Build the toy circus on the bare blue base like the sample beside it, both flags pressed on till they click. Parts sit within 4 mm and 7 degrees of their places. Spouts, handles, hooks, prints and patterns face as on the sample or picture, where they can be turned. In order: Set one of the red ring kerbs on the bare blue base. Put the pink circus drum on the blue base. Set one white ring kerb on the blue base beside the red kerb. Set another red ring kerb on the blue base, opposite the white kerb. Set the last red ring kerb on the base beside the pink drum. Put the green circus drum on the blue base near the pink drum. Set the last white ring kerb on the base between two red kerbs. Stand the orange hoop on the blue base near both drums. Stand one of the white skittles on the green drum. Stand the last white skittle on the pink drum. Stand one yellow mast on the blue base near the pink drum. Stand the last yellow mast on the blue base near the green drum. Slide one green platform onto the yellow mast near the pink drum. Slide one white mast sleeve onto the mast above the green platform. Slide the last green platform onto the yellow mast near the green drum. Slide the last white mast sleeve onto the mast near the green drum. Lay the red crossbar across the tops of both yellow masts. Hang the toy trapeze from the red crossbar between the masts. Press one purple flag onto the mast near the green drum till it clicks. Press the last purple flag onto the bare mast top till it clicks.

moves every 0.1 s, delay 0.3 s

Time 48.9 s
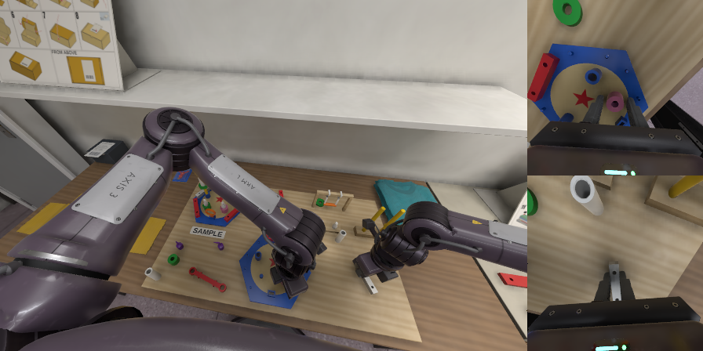C546 R573650289499600500597501525015e625546248 L513647283500600500536500407042e456544316

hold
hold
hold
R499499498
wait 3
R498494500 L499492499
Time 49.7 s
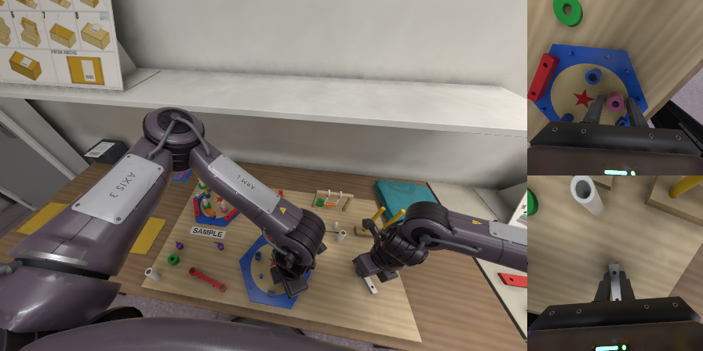C546 R573650289499600501597501525015e625546247 L513647283500600500536500407042e456544316

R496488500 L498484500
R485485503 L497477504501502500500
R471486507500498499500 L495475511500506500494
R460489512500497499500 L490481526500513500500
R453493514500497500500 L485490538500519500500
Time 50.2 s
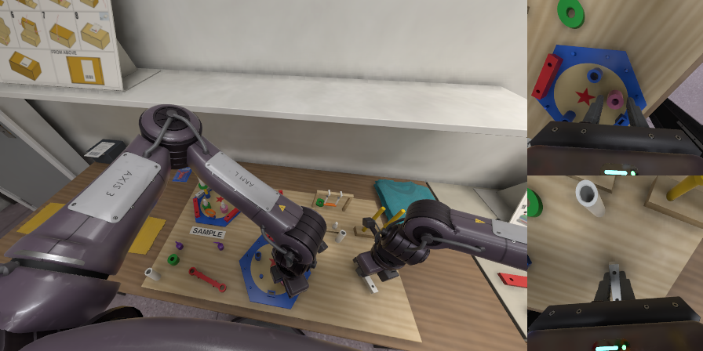C546 R570646290499600501597501525015e624545249 L512641284500600500535500406042e454541316

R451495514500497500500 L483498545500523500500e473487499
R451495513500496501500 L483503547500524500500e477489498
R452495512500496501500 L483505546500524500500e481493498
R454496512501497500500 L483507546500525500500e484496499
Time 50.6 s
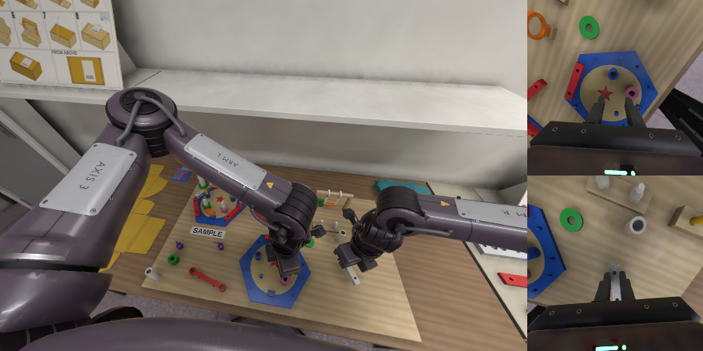C546 R554642295500600501596500529015e613543270 L508636296500600500514500401036e443534315

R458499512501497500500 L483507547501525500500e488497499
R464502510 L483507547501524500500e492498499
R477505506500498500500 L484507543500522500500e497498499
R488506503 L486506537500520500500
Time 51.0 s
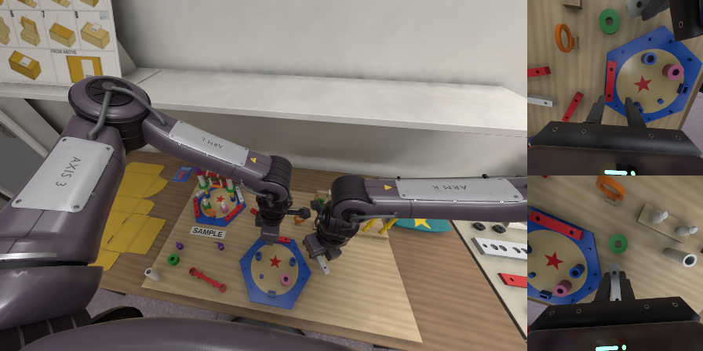C546 R534641301500600501594500534015e597542285 L501639317500600500476500403036e436532314

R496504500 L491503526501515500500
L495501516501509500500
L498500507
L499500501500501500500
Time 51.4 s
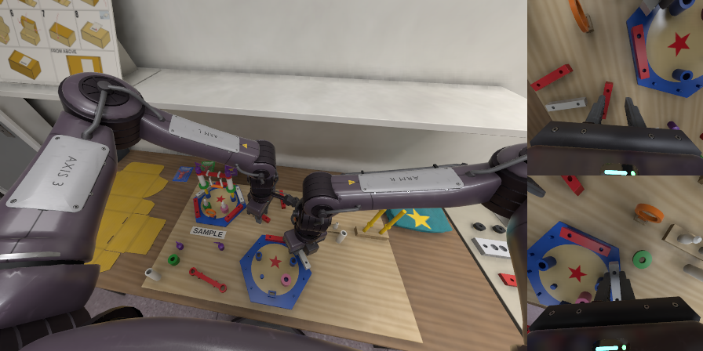C546 R525643303500600501593500536015e591544289 L494642335500600500447500415036e435531314

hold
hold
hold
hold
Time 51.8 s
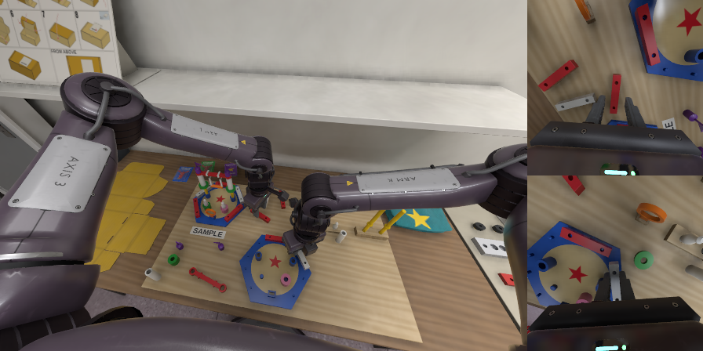C546 R525643303500600501593500536015e591544290 L493642339500600500442500418036e435531314

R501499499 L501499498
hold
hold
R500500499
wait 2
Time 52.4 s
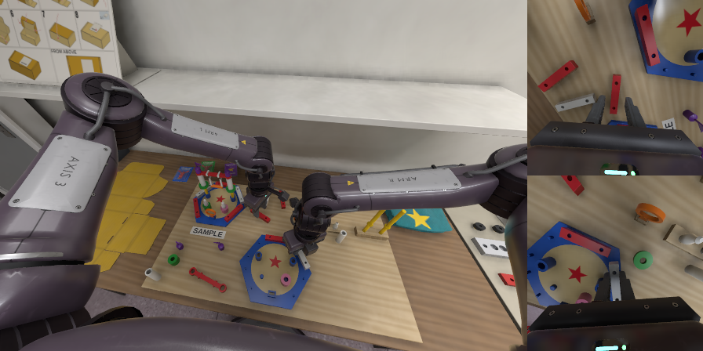C546 R525643303500600501593500536015e591544289 L493642339500600500442500418036e435531314

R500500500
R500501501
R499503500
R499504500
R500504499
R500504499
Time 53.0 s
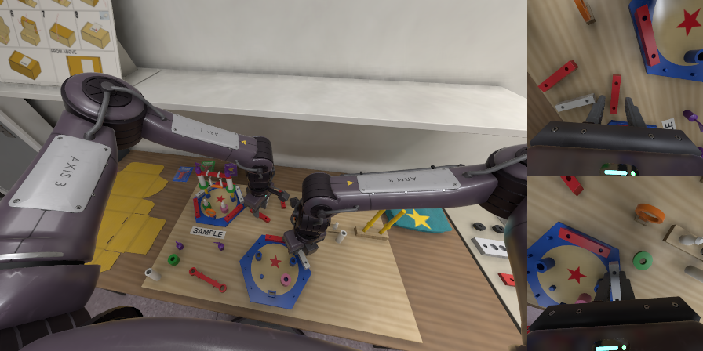C546 R525644304500600501593500536015e591545290 L493642339500600500442500418036e435531314

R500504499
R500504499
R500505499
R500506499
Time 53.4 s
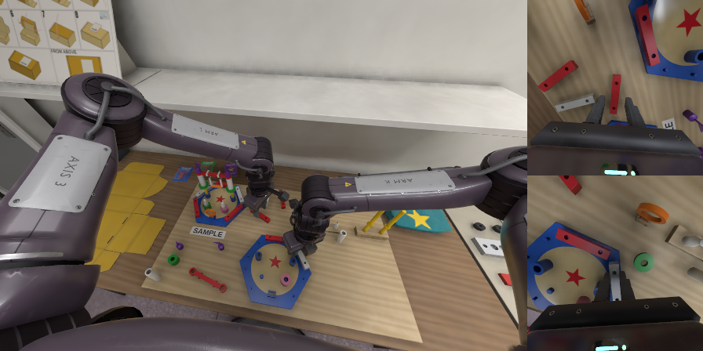C546 R525646304500600501593500536015e590546290 L493642339500600500442500418036e436531314

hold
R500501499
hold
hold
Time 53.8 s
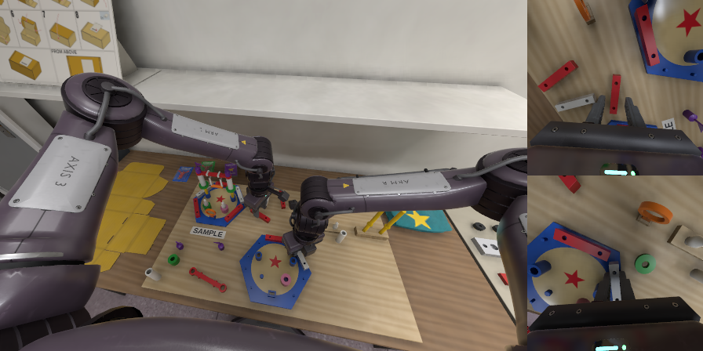C546 R525647304500600501593500536015e590547290 L493642339500600500442500418036e436531314

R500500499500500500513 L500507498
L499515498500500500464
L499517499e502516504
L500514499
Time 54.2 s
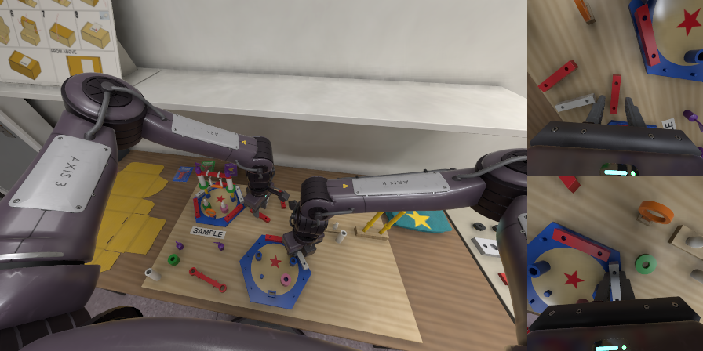C546 R525648304500600500593500536015e590547290 L494643338500600500442500418036e436532314

R500499499 L500508499
hold
hold
hold
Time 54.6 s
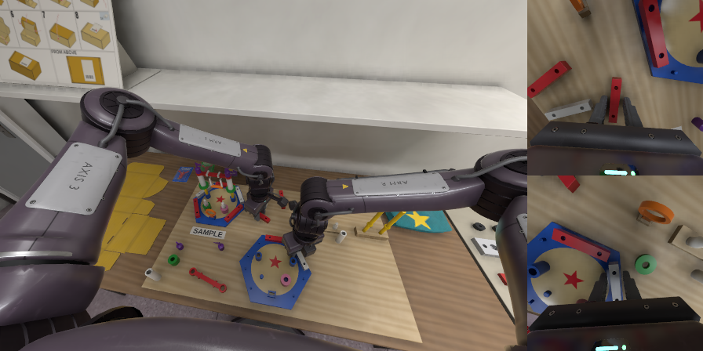C546 R525648304500600500593500536028e590547290 L493650338500600500442500418016e436537315

hold
R500493499 L499491498
R501486499 L499482495501501500500
R507480500500502500500 L498477485501504500500
R515477502500504500508e513485490 L496476473500508500500
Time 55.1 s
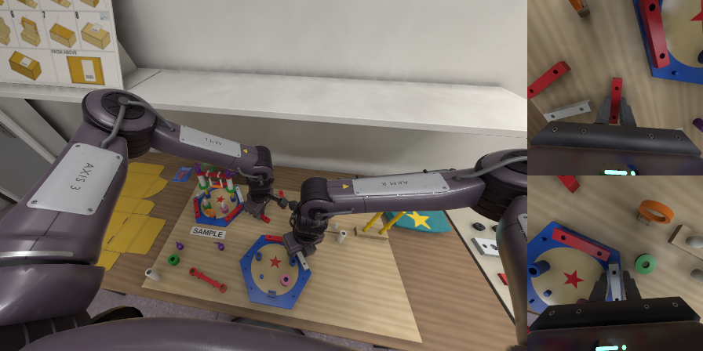C546 R525648304500600500593500536028e590546290 L493649338500600500442500418015e436536315

R528477505500506500500e523484482 L494483460500512500500
R538480506500507500500e530488476 L492492450500515500500e489490495
R539483506500508500500 L492497445499517500500e493492496
R535486506500507500500 L492500445499517500500e496496498
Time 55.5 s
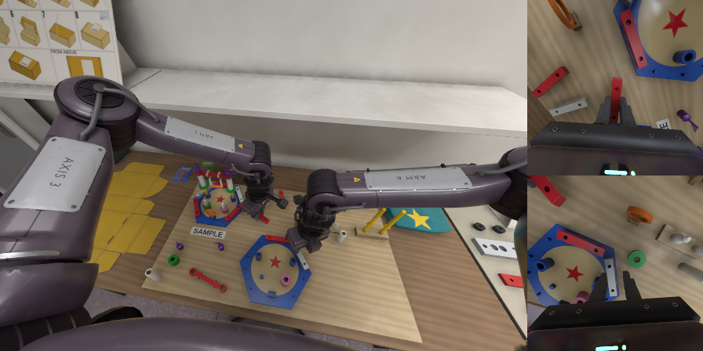C546 R530639305500600501595500533028e597540285 L492640330501600501435501424015e430529313

R524490505500505500500 L492503447500516500500e500499500
R514493503500503499500e505493492 L492503448500516500500e505500501
R506497501500502499500e500494498 L491504452499515500500e508502502
L493506459499513500500e511504503
